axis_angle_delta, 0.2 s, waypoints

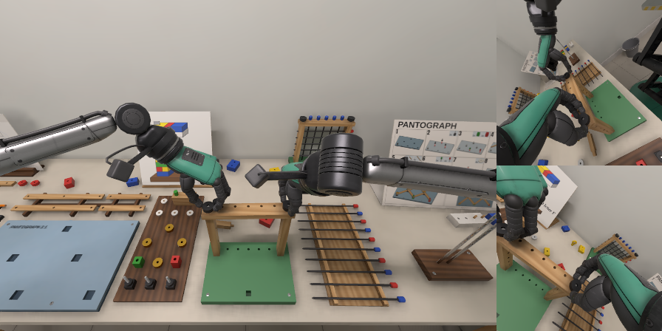R 423 -91 993, 0 -1 -100, 100 9 -1, 22, tips 15 27 124, 24 65 126, 6 64 124, -10 43 56, -22 42 51. L 423 90 995, 0 0 -100, 2 100 0, 21, tips 14 -29 124, 24 -66 125, 6 -63 125, -10 -43 56, -22 -42 51. Base. Head 0 35. Camera 123 0 1355, 77 0 -64, 0 -100 0

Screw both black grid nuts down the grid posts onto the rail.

right position: -0.1 0.0 0.1; rotation: 0.01 0.00 1.00 44.5; gripper: 3.5; thumb: 0.0 -0.6 0.0; index: 0.0 0.7 0.0; middle: 0.0 0.8 0.1; ring: 0.0 -0.2 0.5; little: 0.1 -0.2 0.5
left position: 0.0 -0.1 0.1; rotation: 0.01 0.00 1.00 44.4; gripper: 3.5; thumb: 0.1 0.7 0.0; index: 0.0 -0.5 0.0; middle: 0.0 -0.8 0.0; ring: 0.0 0.2 0.6; little: 0.0 0.2 0.5
base: -0.1 0.0 0.0
